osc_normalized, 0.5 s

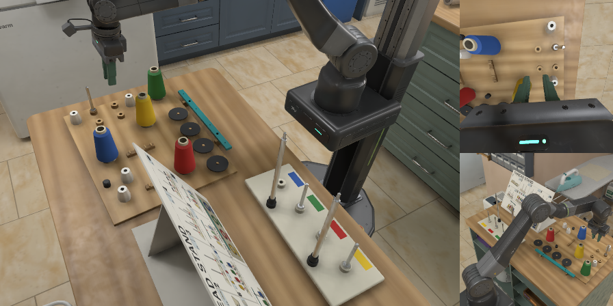R 714 -234 159, 12 1 -99, 0 -100 -1, 24. Base. Camera 902 659 764, -38 -58 -72, -86 52 4

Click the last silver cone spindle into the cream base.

[0.320, -0.375, -0.092, 0.005, -0.020, 0.012, 0.57, 0.000, 0.000, 0.000]
